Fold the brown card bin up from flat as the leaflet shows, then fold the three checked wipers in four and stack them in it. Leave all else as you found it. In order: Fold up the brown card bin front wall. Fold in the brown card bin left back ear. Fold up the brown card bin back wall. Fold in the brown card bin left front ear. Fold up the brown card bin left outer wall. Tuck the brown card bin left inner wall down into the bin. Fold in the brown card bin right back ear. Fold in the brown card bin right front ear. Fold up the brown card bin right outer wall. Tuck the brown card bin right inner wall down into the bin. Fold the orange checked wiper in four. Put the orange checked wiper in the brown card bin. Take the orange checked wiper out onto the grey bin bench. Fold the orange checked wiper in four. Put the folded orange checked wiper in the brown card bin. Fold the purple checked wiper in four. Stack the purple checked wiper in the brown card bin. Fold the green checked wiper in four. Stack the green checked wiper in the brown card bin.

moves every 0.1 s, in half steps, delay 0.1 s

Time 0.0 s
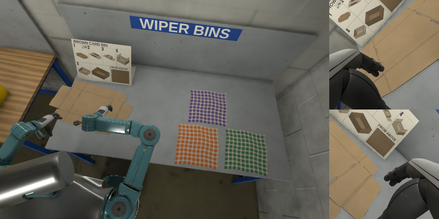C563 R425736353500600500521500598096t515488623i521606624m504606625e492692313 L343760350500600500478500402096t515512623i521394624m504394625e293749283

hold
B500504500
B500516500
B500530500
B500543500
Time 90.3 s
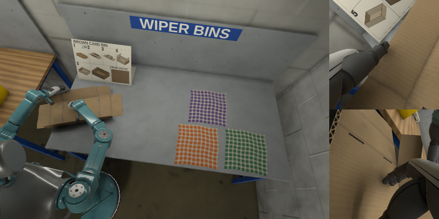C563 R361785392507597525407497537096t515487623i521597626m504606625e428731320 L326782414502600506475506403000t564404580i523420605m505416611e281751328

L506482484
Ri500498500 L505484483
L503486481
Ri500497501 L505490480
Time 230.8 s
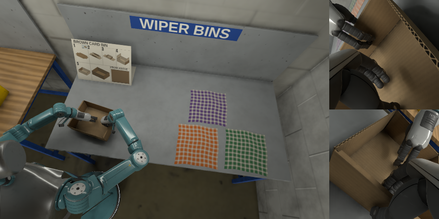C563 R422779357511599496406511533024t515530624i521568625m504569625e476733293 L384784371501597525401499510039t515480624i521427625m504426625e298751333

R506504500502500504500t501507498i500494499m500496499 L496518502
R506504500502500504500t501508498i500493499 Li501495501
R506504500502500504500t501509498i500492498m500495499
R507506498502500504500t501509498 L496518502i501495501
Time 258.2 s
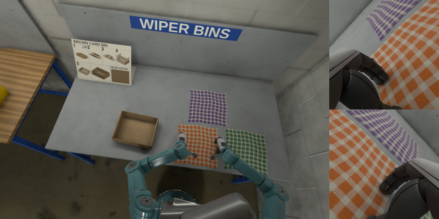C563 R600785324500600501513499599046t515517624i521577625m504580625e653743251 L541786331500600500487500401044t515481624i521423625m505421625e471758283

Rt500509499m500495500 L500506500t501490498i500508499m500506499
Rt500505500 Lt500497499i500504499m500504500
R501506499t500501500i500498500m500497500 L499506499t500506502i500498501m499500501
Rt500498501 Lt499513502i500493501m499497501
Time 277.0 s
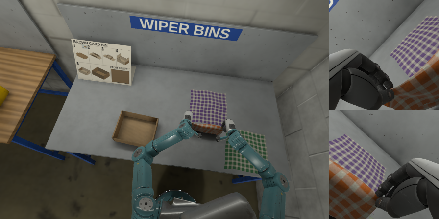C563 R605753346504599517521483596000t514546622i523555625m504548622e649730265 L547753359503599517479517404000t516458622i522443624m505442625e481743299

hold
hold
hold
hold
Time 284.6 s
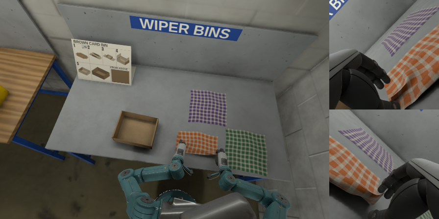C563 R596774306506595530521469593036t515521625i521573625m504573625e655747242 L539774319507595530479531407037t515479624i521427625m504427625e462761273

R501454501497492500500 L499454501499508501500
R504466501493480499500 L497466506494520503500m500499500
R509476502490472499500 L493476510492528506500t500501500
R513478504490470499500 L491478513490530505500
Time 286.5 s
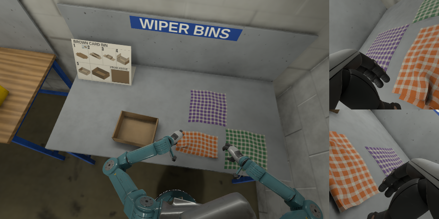C563 R606761307495599514471486595041t515519625i521575625m504575625e673725233 L531761329509599511433514427041t515481624i521425626m504425625e445741284

hold
hold
R492508500499506499500 L505508494499492499500
R484516499496514499500 L514516488497484500500t500501500i500499500m500499500
R474524498496524499500 L522524482496476502500
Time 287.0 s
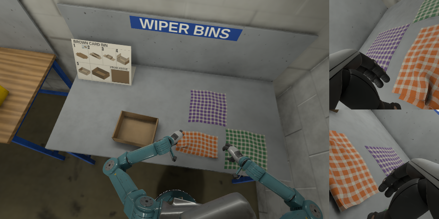C563 R605763307496599513474487596041t515519625i521575625m504575625e672727235 L532762328509599510436513424041t515481624i521425626m504425625e447743283

R470530500496530499500t501500500m500499500 L526530477494470503500
R470532500494534500500e461538543 L526532475494466503500t500501500i500499500
R473532500493534499500t500501500 L523532478496466502500t500501500i500499500m500499500
R477530501494534497500t500501500 L519532482496466502500
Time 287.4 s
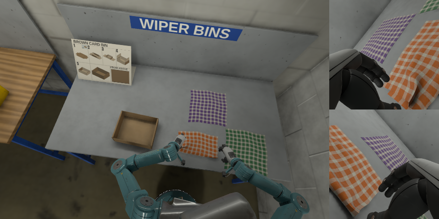C563 R599769307499600509496491599041t515519625i521575625m504574625e663736244 L537769323505600508455509411043t515482624i521424626m504424625e458752283

R482530500496532499500 L514530488494468503500t500501500i500499500
R490530499496526499500 L510530492494474503500
R497530500496520499500 L506530497497480503500
R500530500497512500500 L501528499499488501500
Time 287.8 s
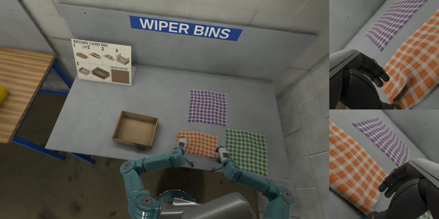C563 R596775307501600506518494598040t515519625i521575625m504574625e656742248 L539775321502600505475505403045t515483624i521423626m504423625e466757282

R499528499 L500528500
R500528500 L500528500
R500526500 L500526500e491500492
R500520500 L500520500
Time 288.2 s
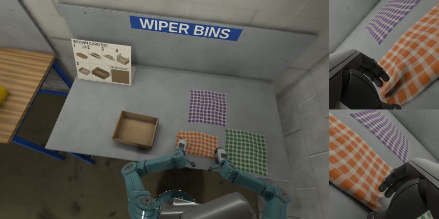C563 R596782307501600505521495598040t515519625i521575625m504574625e655745247 L539781321501600505479505402045t515483624i521423626m504423625e465758280

R500514500 L500514500
R500508500 L500508500
hold
hold
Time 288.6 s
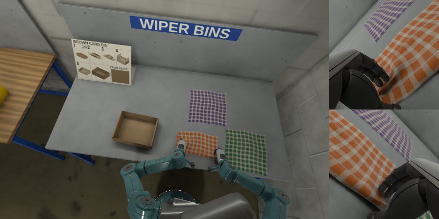C563 R596784307501600505521495598040t515519625i521575625m504574625e655745246 L540784321502600505479505402045t515483624i521423626m504423625e465758279

Rt500502500i500498500m500498500 Lt500498500i500502500m500502500
Rt500504499m500499500 Lt501495500i500503500m500501500
Rt500509498i500495499m500498499 Lt500498500m500502500
Rt500503500i500497500m500497500 Lt500498500
Rt500503500m500498500 Lt500493499i500505499m500503500
Rt500498501 Lt500499500i500501500m500500501
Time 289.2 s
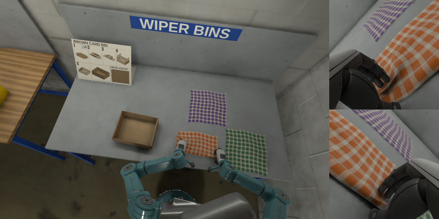C563 R596784307501600505521495598031t515525624i521571625m504571625e655745246 L540784321501600505479505402039t515480624i521426625m504425625e465758279

Rt500501500i500499500 Lt500495499i500504499m500502499
Rt501507499i500495500m500498500 Lt500500501i500501500m500502500
Rt500501500i499500500m500500501 Lt500498500m500502500
Rt500505499i500497500m500498500 Lt501493499i500504500m500503500
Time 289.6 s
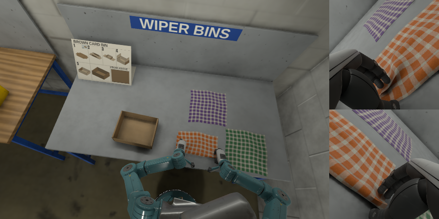C563 R596784307501600505521495598026t516528624i521568625m504570625e655745246 L540784321501600505479505402033t515476624i521429625m504427625e465758279

Rt499499501m500498500 Lt500498500i500503500m500504500
Ri500499500m500499499 Lt500497500i500501500m500501500
Rt500505499i500496499m500497499 Lt500494499i500503499m500502499
Rt500501500i500499500m500499500 Lt500501500i500499500m500501500
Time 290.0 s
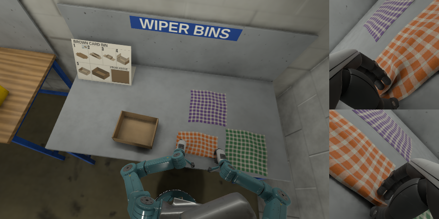C563 R596784307501600505521495598025t515528624i521567625m504569625e655745246 L540784321501600505479505402026t515473624i521432625m504430625e465758279

Rt501505499i500497500m500498500 Lt500497499i500503500m500502500
Rt500498501i500500501m500499501 Lt499503501i500499501m500501501
Rt500499500m500500501 Lt500501500i500499500m500499500
Rt500505499i500496499m500498500 Lt500495499i500502499m500502499
Rt500501500i500497500m500495500 Lt500498500i500504500m500505500
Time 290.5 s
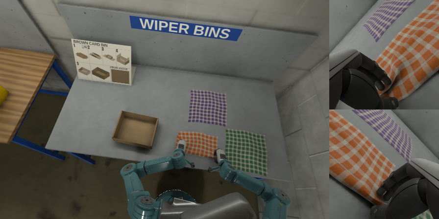C563 R596784307501600505521495598020t515531624i521564625m504567626e655745246 L540784321501600505479505402024t515471624i521433625m504431625e465758279

Rt500502499i500497499m500498499 Li500501500m500501500
Rt500498501i500500501m500498500 Lt500502501i500498501m500500501
Rt500501500i500499500 Li500499500m500500501
Rt501507499i500495499m500497500 Lt500496499i500504499m500503499
Rt500501500i500498500m500499500 Lt500500501i500501500m500502499
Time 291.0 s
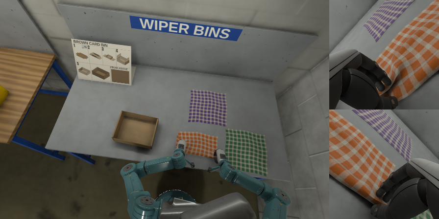C563 R596784307501600505521495598013t515534624i521561625m504563625e655745246 L540784321501600505479505402020t515470624i521434625m504434626e465758279

Rt500498501i500501500m500499500 Lt500498499m500502499
Lt501493498i500503499m500502499
Rt499499500i500501500m500498500 Lt500499500i500503500m500503500
Rt500503499i500497500m500499500 Lm500503501
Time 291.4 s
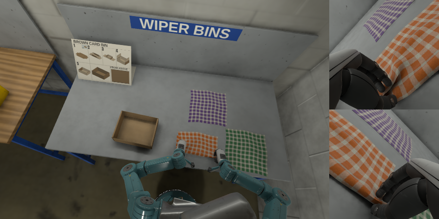C563 R596784307501600505521495598014t515532624i521561625m504562625e655745246 L540784321501600505479505402012t516465623i521438624m504437624e465758279

Rt500501500i500499500m500498500 Li500501501
Rt500503500i500499500m500499500 Lt500498500m500499500
Rt500500501i500499500m500498500 Lt500499500m500502500
Rt500502500i500498500m500499500 Lm500501500
Rt500507498i500494499m500497499 Lt500495499i500504499m500503500
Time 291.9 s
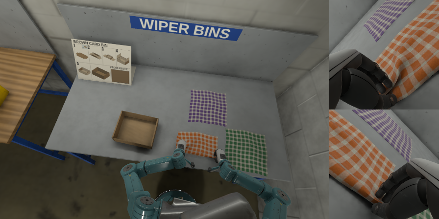C563 R596784307501600505521495598009t515535624i521559625m504559625e655745246 L540784321501600505479505402012t516466624i521438625m504439625e465758279

Rt500501500i500499500m500499500 Lt500501500i500501500m500501500
Rt500499500 Lt500495499i500504499m500502499
Lt500501501i500500501m500501500
Rt500500501i500499500m500498500 Lt500499500i500501500
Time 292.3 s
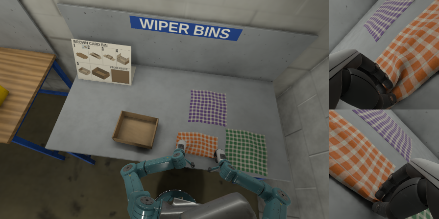C563 R596784307501600505521495598007t515536624i521557625m504559625e655745246 L540784321501600505479505402007t516463624i521441625m504441625e465758279

Rt500505499i500497499m500499499 Lt500495498i499503499m500502499
Rt501511497i500494498m500497499 Lt500501500i500501500m500499500
Rt501514495i499491497m500496498 Lt500496499i500503499m500501499
Rt501510496i499494498 Lt501492498i500505498m500502499
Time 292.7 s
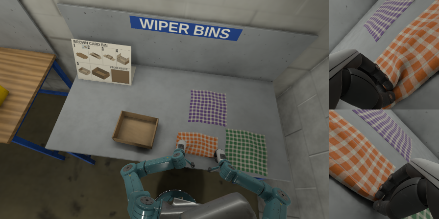C563 R596784307501600505521495598000t515540623i521555624m504556624e655745246 L540784321501600505479505402005t515462623i521443625m504442625e465758279

Rt501508497m500498499 Lt501487496i499508497m500504499
Rt501507497i500495498m500499500
Rt501506498i500496499 Lt499507503i500495502m500497502
Rt501508497i500495498 Lt500502501i500499501m500498501
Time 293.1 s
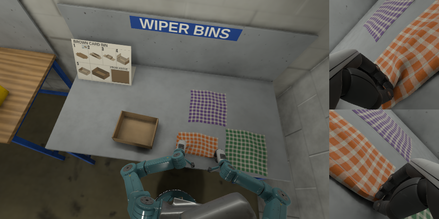C563 R596784307501600505521495598000t515540623i521555624m504555624e655745246 L540784321501600505479505402000t515456622i520445624m504445624e465758279

Rt501512496i500493497m500497499 Lt500505502i501498501m500500501
Rt501513495i500492497 Lt500498501i501503501m500504501
Lt500499501
Ri499492497 Lt500497500i500504500m500505500
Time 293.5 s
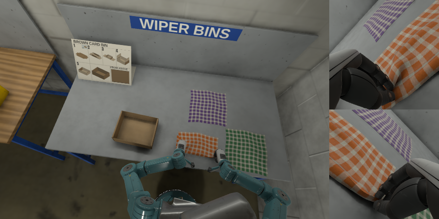C563 R596784307501600505521495598000t515541623i522555624m504554624e655745246 L540784321501600505479505402000t515459624i521445626m504446626e465758279

Lt500495500i500506499m500506499
Li500506499m500506499
Lm500505500
Lt500495500i499506499
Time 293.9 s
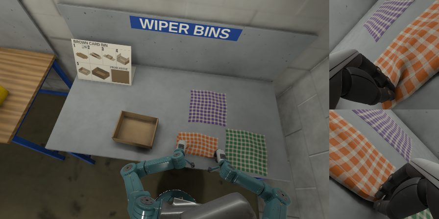C563 R596784307501600505521495598000t515541623i521555625m504554624e655745246 L540784321501600505479505402000t515458625i522448626m504451626e465758279

Lt501492497m500502498
Lt501485495i498510496m500506497
Lt502478492i498513494m501508496
hold
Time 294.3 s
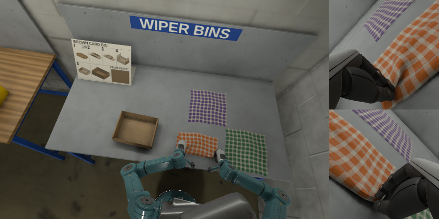C563 R596784307501600505521495598000t515541623i521555625m504554624e655745246 L540784321501600505479505402000t513458625i521451625m504453625e465758279

hold
hold
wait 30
L500502500
hold
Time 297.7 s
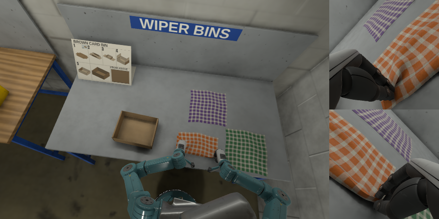C563 R596784307501600505521495598000t515541623i521555625m504554624e655745246 L540784321502600505479505402000t514457625i520450626m505452626e465758279

L500502500
L500502500
L500504500
hold
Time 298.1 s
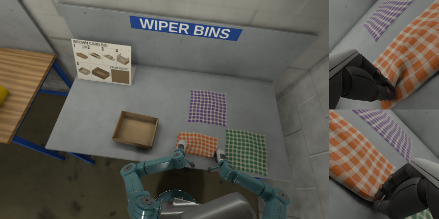C563 R596784307501600505521495598000t515541623i521555625m504554624e655745246 L540785321501600505479505402000t514457625i520450626m505452626e465759279

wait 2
R501500499 L500500497
R500500497 L498500496
R498500493 L497502492
R498500490 L497502489
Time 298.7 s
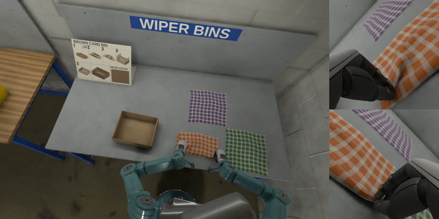C563 R596784307501600505521495598000t515541623i521555625m504554624e655745246 L539785320501600505479505402000t514457625i520450626m505452626e464759278

R499500489 L497500489
R498500490 L497500489
R498500490 L498502487
R498500490 L498502487
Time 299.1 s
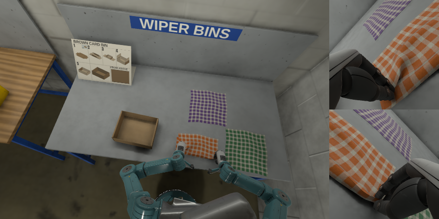C563 R595784304501600505521495598000t515541623i521555624m504554624e655746245 L539785318501600505479505402000t514457625i520450626m505452626e463759277

R498500490 L497500489
R498502490 L497500489
R500502492 L497500489
R500500492 L497500489
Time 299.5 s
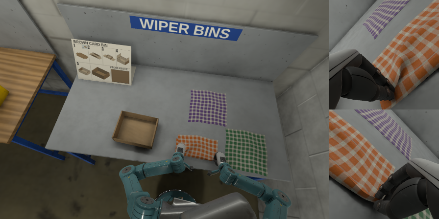C563 R595784302501600505521495598000t515541623i521555624m504554624e655746244 L538785315502600505479505402000t514457625i520450626m505452626e463760276

R498500490 L497502489
R498500490 L497502489
R500500492 L497502492
R500500494 L498500493
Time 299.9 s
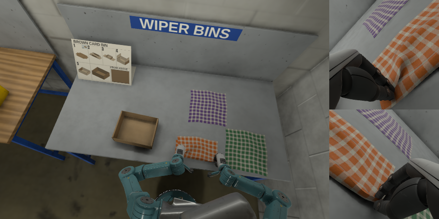C563 R595784300501600505521495598000t515541623i521555624m504554624e656746243 L537785313502600505479505402000t514457625i520450626m505452626e462760275

hold
hold
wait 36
Rt502511496 L500494500t503482494i499512496m500505497
Ri499493497 L500484500t502489496i500507497m500503498
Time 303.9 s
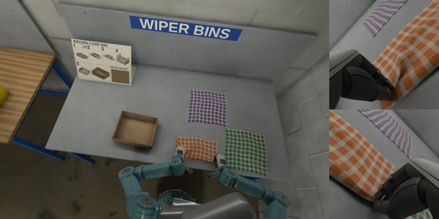C563 R595784300501600505521495598000t515541623i521555624m504554624e656747243 L537785312501600505479505402000t514457625i520450626m505452626e462760275

Rt501507498i500495499m500499500 L501472501500504500500t501502499i501498500m499494499
Rt501499500i500501500m500503501 L501464501500508500500t501499499i501500500m500498499
Rt500494501i500504501m500505501 L504462504500510500500t501504499i500495500m500493500
Rt500494501i500505501 L506464505501512501500t502500499i500496500m500498500
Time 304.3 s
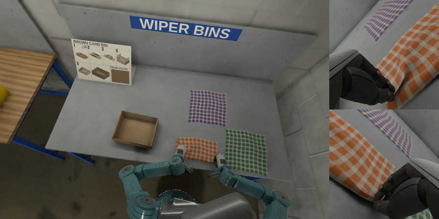C563 R595784300501600505521495598001t515540623i521555625m504556625e656747243 L537778312502600505475505403000t513460625i521451625m504449625e463758278

Rt500492501i500507501m500505501 L509474505500518500500t502505499i500496499m500493500
R500498500t500496500i500503500m500502500 L510486504500524500500t501499499i501495500m500499500
Rt500495500i500504500m500504500e503494506 L512494505500528500500t501505500i500493500m500494500e484482515
Rt500498500i500501500m500502500 L514496505500532500500t500501500m500498500e482480516
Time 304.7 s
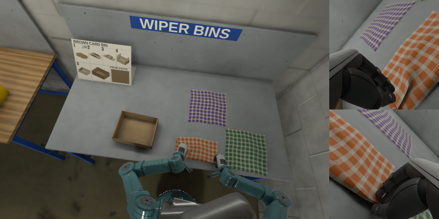C563 R595784300501600505521495598013t515533624i521561625m504561625e656746243 L539773313502600505461505408001t515462624i521447625m504444625e461755281

Rt500496500i500504500m500505500 L519498506500534500500t500507500i500491500m500493500e488482513
Rt500498500m500502500 L522498506500534500500t500502500i500497500m500498500e492484512
R499494499t500495500i500505500m500505500 L524500506500534500500t500507500i500493500m500494500
R500490497t500498500i500502500m500502500 L526500504500534500500t500502500i500498500m500498500
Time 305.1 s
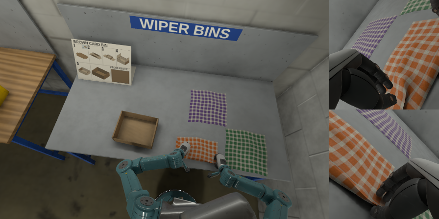C563 R595784300501600505521495598020t515529624i521565625m504565625e656746244 L544773315503600505439505421012t515467624i521440625m504439625e460752284

R500482497t500495500i500504500m500505500 L527500506499534501500t500507500i500493500m500493500
R500474497t500498500i500502500m500502500 L530498506499534501500t500502500i500498500m500498500
R499468499t500495500i500505500m500505500 L531498504499534499500t500506500i500494500m500495500
R499468499t500498500i500502500m500502500 L530500506499534499500t500502500i500498500m500498500
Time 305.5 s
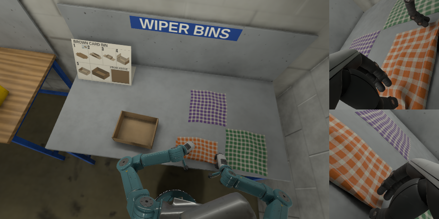C563 R595779299501600505521495598028t515525624i521568626m504569625e656745245 L550773316503600503421504439023t515472624i521434625m504434625e462749288

R500470500501500499500t500496500i500504500m500504500 L532500507500534500500t500504500i500496500m500496500
R501472501503498500500 L532498507500534500500i500498500m500498500
R506474505506498500500 L530498506500534500500t501503500i500497500m500497500
R510476509507498498500t501498500 L530500506500534500500
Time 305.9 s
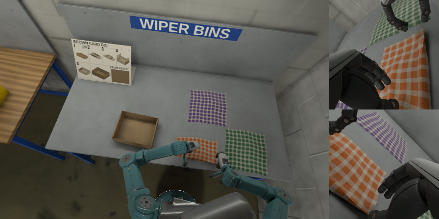C563 R595773299502600506520494598036t514522624i521572626m504573625e657743246 L557772317503600502408504462030t515475624i521431625m504430625e466746293

R519476515507498498500i500501500 L529500504500534500500t500503500i500497500m500498500
R525476520506496500500 L527500506500534500500t500503500m500498500
R530476524506496500500 L524504506500534500500i500498500
R534476531507498498500m500501500e526470492 L523510504500534500500
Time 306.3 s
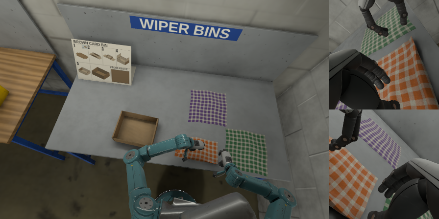C563 R599767303502599511518489598038t515520624i521573626m504573625e661739245 L563773318503600501401504487035t515478624i521428625m504428625e472744297

R537476534508498500500 L520528505499534501500
R542474538508496500500 L517542505499532501500
R546476542507496498500 L509544502501520501500
R548476543507498498500t500499500 L501534501501506501500
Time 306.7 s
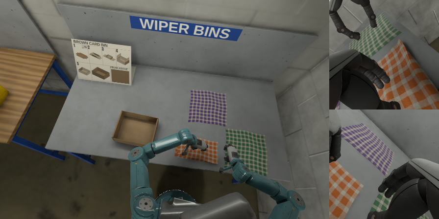C563 R608762311503599517516483597038t515520624i521574626m504574625e666733242 L567779319503600500401503511037t515479624i521427625m504427625e477744298

R539480535506498500500 L500522500
R528486525506498500500 L500514500
R516494515
L500502500
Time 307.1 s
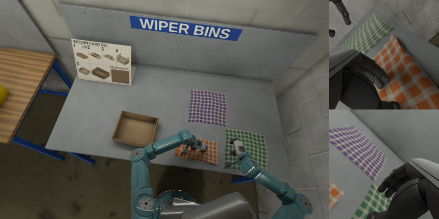C563 R615758318503598521514479597039t515520624i521574626m504574625e669730240 L567784319502600500401502511037t515479624i521427625m504427625e477745297

hold
hold
L500502500
L500504500
L500508500
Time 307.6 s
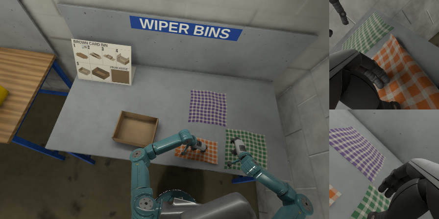C563 R616758318503598521514479597039t515520624i521574626m504574625e669730240 L567784319502600500401502511037t515479624i521427625m504427625e477745297

L500508500
L500508500
L500508500
L500508500
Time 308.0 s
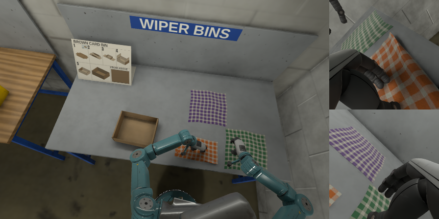C563 R616758318503598521514479597039t515520624i521574626m504574625e669730240 L567785319502600500401502511037t515480624i521427625m504427625e478746296

L500510500
L500508500
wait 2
Lm500499500
hold
Lm500499501
Lt500499501
hold
L499508499499500501500i500499500
L500508500500500503500
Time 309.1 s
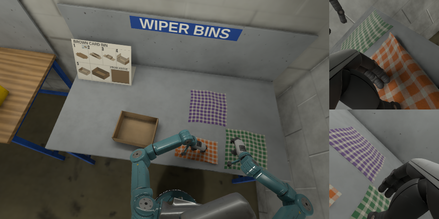C563 R616758318503598521514479597039t515520624i521574626m504574625e669730240 L567785319501600500401501511037t515479625i521427625m504427626e478746296

L500508500500500503500
Lm500499500
L499508499499500501500
Lt501499499
Lt501499499m500499500
hold
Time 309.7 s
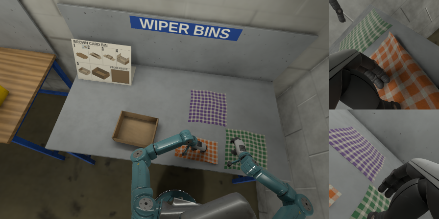C563 R616758318503598521514479597039t515520624i521574626m504574625e669730240 L567785319500600501401500511037t515479624i521427625m504427625e479745297

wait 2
Lt500498500i500501500m500500501
L497508500500500500500t501490498i500506499m500503499
Lt501483497i500511498m500505499
Lt501480495i500513497m500507498
Lt501484496i500511498m500506499
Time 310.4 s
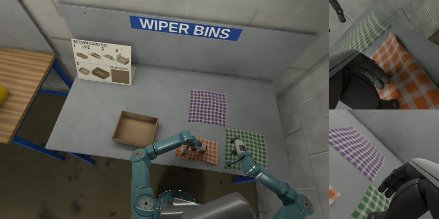C563 R616758318503598521514479597039t515520624i521574626m504574625e669730240 L567786319501600501401501511021t516469622i521434624m504431624e478746296

Lt501489497i500509498m500506499
L500506500
L500508500t500498500i500504499m500503500
Lt500502501i500501500m500501501
